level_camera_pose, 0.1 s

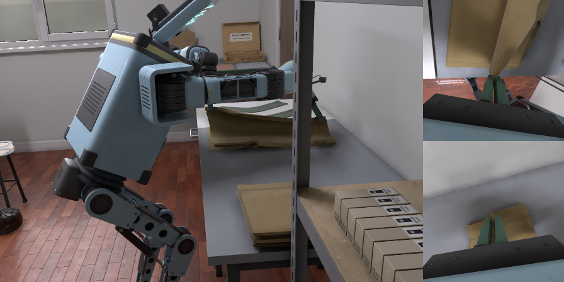R 417 498 1601, 48 83 -29, -12 -26 -96, 8. L -28 452 1673, 2 90 -43, 4 -43 -90, 5. Base. Camera 570, -2 34 94, 100 5 0
R604625650548583471488474404008 L493613668502590457504457410005 B500500500

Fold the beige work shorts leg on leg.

R604627651548582468487470405008 L493618671503588453504453412007
